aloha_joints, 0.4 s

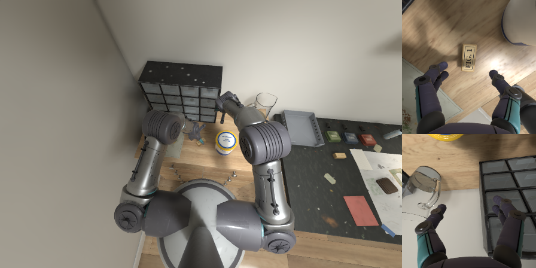R joints 140 -15 15 79 -24 -35 -49, 461 -56 1037, 49 -8 -87, 6 100 -6, 64, tips 0 -38 96, 8 38 97, -8 38 97. L joints 123 -10 13 96 5 -13 56, 375 56 875, 19 -18 -97, -70 -72 0, 57, tips 0 34 96, 8 -34 97, -8 -34 97. Torso joints 339. Camera 45 8 1559, 47 5 -88, 12 -99 0
[2.145, -0.171, 0.233, 1.679, 0.092, -0.232, 0.971, 0.69, 0.000, 0.034, 0.096, 0.008, -0.034, 0.097, -0.008, -0.034, 0.097, 2.441, -0.270, 0.265, 1.378, -0.422, -0.605, -0.851, 0.77, 0.000, -0.038, 0.096, 0.008, 0.038, 0.097, -0.008, 0.038, 0.097, 0.339]

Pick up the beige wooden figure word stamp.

[2.083, -0.191, 0.223, 1.617, 0.095, -0.231, 0.976, 0.58, 0.000, 0.029, 0.096, 0.008, -0.030, 0.097, -0.008, -0.030, 0.097, 2.440, -0.269, 0.266, 1.378, -0.422, -0.606, -0.852, 0.78, 0.000, -0.039, 0.096, 0.008, 0.038, 0.097, -0.008, 0.038, 0.097, 0.339]
